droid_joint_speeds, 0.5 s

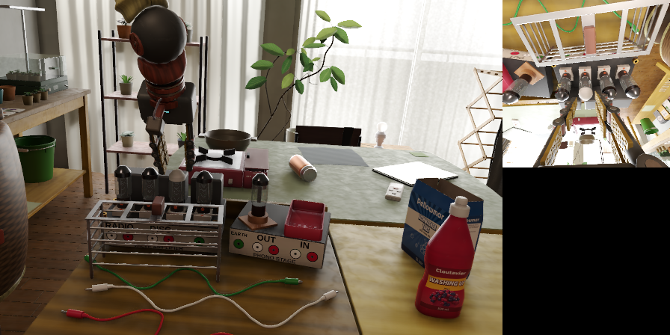R joints -11 11 36 104 46 44 -135, 454 226 186, -16 48 -86, -95 -32 0, 39. Torso joints 245. Base. Camera 863 -489 445, -31 90 -31, 94 35 6

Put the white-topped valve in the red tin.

[0.00, 0.12, 0.05, -0.04, 0.11, -0.09, -0.15, 0.71, 0.001, 0.000, 0.000, 0.000]
